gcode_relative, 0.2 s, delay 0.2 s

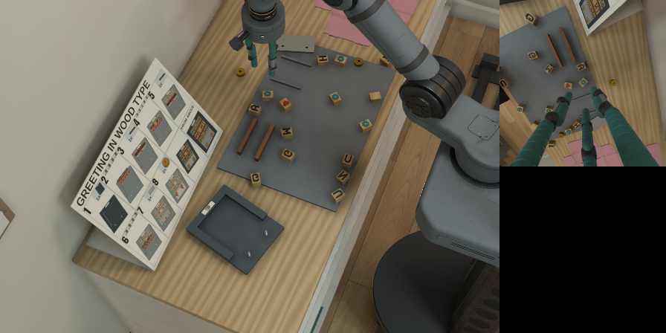R 628 -132 172, 0 0 -100, 94 35 0, 44. Base. Camera 142 825 1644, 24 -40 -88, -91 -41 -6

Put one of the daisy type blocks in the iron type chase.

G91 G1 X0.2 Y0.7 Z-19.1
